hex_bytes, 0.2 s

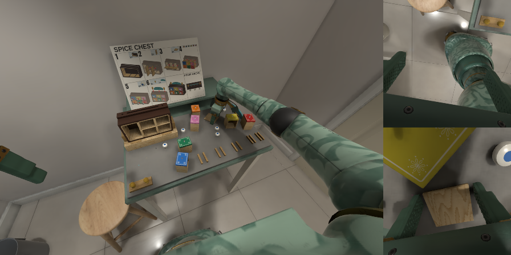R 136 515 533, -9 99 5, -54 0 -84, 71. L -327 221 69, 0 100 0, 96 0 27, 110. Base. Head -16 48. Camera 1346, 0 74 67, 100 0 0

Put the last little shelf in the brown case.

8008008007FA8057FDB82800800800800800800000800800800800800
